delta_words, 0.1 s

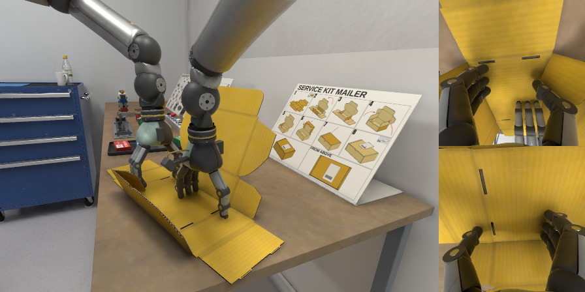R -27 290 492, 4 100 5, -70 -1 72, 106, tips 0 -63 145, 23 62 146, 0 61 147, -23 61 147. L -154 275 584, 7 99 -11, 85 0 52, 77, tips 0 46 145, 23 -48 147, 0 -48 147, -23 -47 147. Base. Camera 310, 1 31 95, 100 -3 0

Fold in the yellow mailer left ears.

R down 15 near 3 tipright 1 close 15t500515502i500475503m500499500r500500500 L right 1 down 1 away 1 tipaway 0 open 5t500504500i500499500m500499500r500497500 B500500500
